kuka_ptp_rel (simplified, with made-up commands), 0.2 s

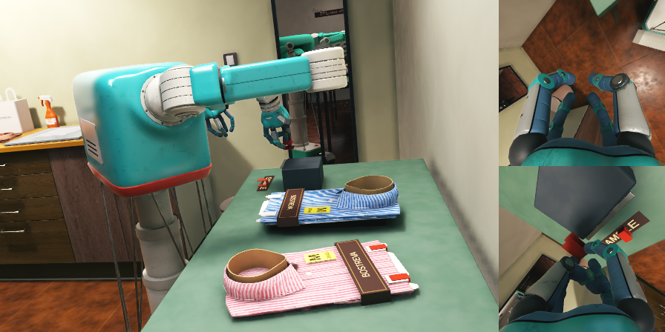R joints 82 46 -77 124 66 -75 -28, 411 -80 987, 34 19 -92, -58 82 -4, 0, tips 0 23 85, 13 0 123, 0 22 123, -14 0 123. L joints 43 63 -37 138 -118 98 -51, 384 260 990, 36 -2 -93, -51 -84 -18, 28, tips 0 21 123, 21 0 123, 0 -21 123, -21 0 123. Torso joints 476. Base. Camera -321 -1225 1302, 45 85 -27, 86 -49 -13

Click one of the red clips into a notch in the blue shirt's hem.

R: PTP_REL {A1 1.09, A2 -5.36, A3 1.32, A4 2.25, A5 0.23, A6 -2.18, A7 7.04}
L: PTP_REL {A1 0.07, A2 -0.07, A3 -0.05, A4 -0.02, A5 -0.01, A6 0.06, A7 0.04}
L: GRIP(28.2)
